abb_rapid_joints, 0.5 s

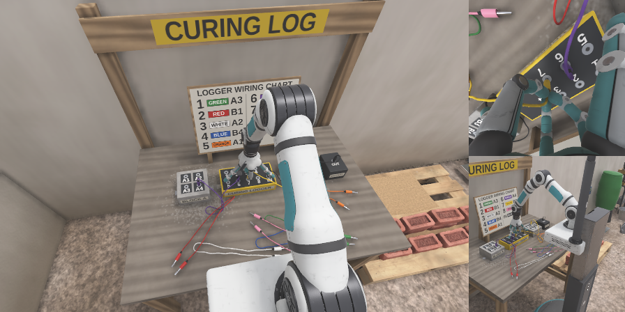R joints 1 53 94 0 33 4, 619 -6 109, 0 0 -100, 100 -8 0, 2, tips 0 -8 133, 113 -37 129, 6 7 134, -6 7 134, -108 -35 133. Torso joints 884. Base. Camera 19 173 976, 63 -12 -76, -18 -98 0
MoveAbsJ [0.7,53.3,93.9,0.1,33.0,3.5], vmax, fine, tool0;
g_MoveTo 2.3;
Set_thumb [0.0,-8.3,133.2];
Set_index [112.6,-36.5,129.2];
Set_middle [6.1,7.3,133.9];
Set_ring [-6.4,7.3,134.2];
Set_little [-108.4,-35.4,133.2];
Set_torso [883.7];
Set_base [0.0,0.0,0.0];

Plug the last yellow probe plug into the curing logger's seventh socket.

MoveAbsJ [0.7,55.2,92.9,0.1,32.1,3.6], vmax, fine, tool0;
g_MoveTo 0.0;
Set_thumb [0.0,-2.5,129.8];
Set_index [107.6,-35.5,133.2];
Set_middle [2.3,2.5,130.3];
Set_ring [-2.1,2.6,130.6];
Set_little [-110.9,-35.9,131.2];
Set_base [0.0,-0.1,0.0];
